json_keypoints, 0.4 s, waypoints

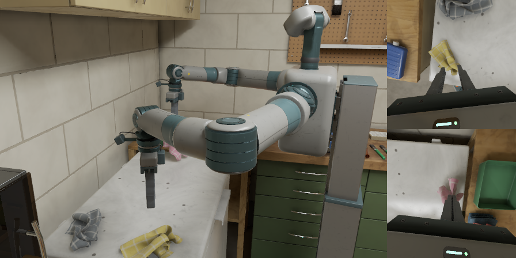R 691 -161 198, 3 0 -100, 10 -99 1, 2. L 432 501 161, 0 0 -100, 50 -87 0, 39. Base. Camera -35 1243 665, 38 -87 -30, -91 -40 1
{"right": {"points": [686.9, -160.5, 318.1, 689.5, -150.0, 198.1, 691.7, -171.9, 198.2]}, "left": {"points": [432.5, 501.2, 280.6, 447.2, 475.4, 160.6, 417.8, 526.9, 160.6]}, "base": [0.0, 0.0, 0.000]}

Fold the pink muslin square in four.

{"right": {"points": [686.9, -160.5, 318.1, 689.4, -149.1, 198.1, 691.9, -172.8, 198.3]}, "left": {"points": [432.6, 501.2, 280.6, 447.2, 475.4, 160.7, 417.9, 527.0, 160.6]}, "base": [0.0, -0.1, 0.000]}
